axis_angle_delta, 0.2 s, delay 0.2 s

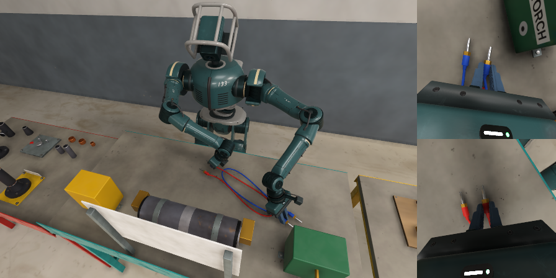R 353 70 30, -17 -39 -90, -93 38 1, 14. L 546 440 26, 20 37 -90, 89 -46 1, 14. Base. Camera 989 319 918, -65 -27 -71, -31 95 -7

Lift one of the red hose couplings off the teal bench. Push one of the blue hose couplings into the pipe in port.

right position: 2.5 -2.9 8.1; rotation: -0.13 0.04 0.99 9.0; gripper: 0.0
left position: -0.2 -3.7 3.1; rotation: 0.02 0.01 -1.00 15.4; gripper: 0.0
base: 0.0 0.0 0.0
